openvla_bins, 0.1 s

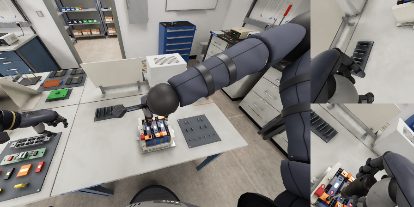R -28 51 455, 0 67 74, -30 -71 64, 29, tips 15 25 125, 24 69 125, 7 69 126, -10 41 66, -21 39 60. L -418 114 480, 0 67 74, -53 63 -57, 19, tips 15 -23 125, 16 -70 125, 6 -43 74, -10 -40 66, -21 -39 59. Base. Camera 674, 0 -67 -74

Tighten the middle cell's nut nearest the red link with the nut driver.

128 128 128 128 128 128 33 129 135 126 127 124 127 127 125 127 128 128 127 128 129 126 128 128 128 128 128 128 49 128 128 128 128 128 128 128 128 128 128 128 128 128 128 128 128 128 128
